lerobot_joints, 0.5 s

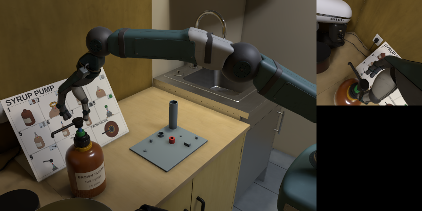R joints -33 54 37 60 15, 665 428 1075, -18 6 -98, 92 36 -15, 51, tips 15 15 124, 24 79 125, 6 81 126. Torso joints 605. Camera -4 781 1500, 61 -64 -48, -72 -69 0
{"j1.pos": -33.5, "j2.pos": 53.7, "j3.pos": 36.9, "j4.pos": 60.1, "j5.pos": 14.7, "grip.pos": 53, "thumb_x.pos": 15.5, "thumb_y.pos": 14.5, "thumb_z.pos": 124.5, "index_x.pos": 24.1, "index_y.pos": 78.7, "index_z.pos": 125.5, "middle_x.pos": 6.1, "middle_y.pos": 81.4, "middle_z.pos": 125.7, "t1.pos": 605.5}

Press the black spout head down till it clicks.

{"j1.pos": -33.6, "j2.pos": 54.5, "j3.pos": 36.8, "j4.pos": 60.3, "j5.pos": 14.4, "grip.pos": 40, "thumb_x.pos": 15.6, "thumb_y.pos": 23.5, "thumb_z.pos": 123.3, "index_x.pos": 23.5, "index_y.pos": 72.9, "index_z.pos": 124.8, "middle_x.pos": 6.1, "middle_y.pos": 72.6, "middle_z.pos": 124.4, "t1.pos": 605.5}
